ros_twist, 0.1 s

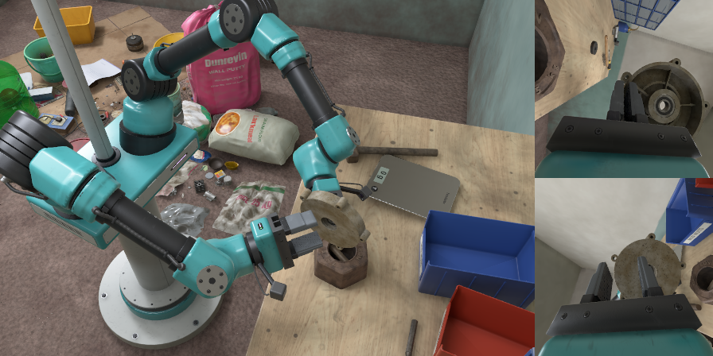R 756 -163 277, 68 72 15, 30 -9 -95, 42. L 767 -73 170, 62 -77 -13, 12 -7 99, 6. Camera 966 -640 1016, -35 56 -75, 86 50 -3

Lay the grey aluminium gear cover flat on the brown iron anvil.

right_twist: {linear: {x: -0.007, y: -0.022, z: -0.009}, angular: {x: -0.51, y: -0.18, z: 0.43}}
right_gripper: {position: 0.042}
left_twist: {linear: {x: 0.031, y: 0.028, z: 0.005}, angular: {x: 0.51, y: -0.29, z: -0.31}}
left_gripper: {position: 0.000}
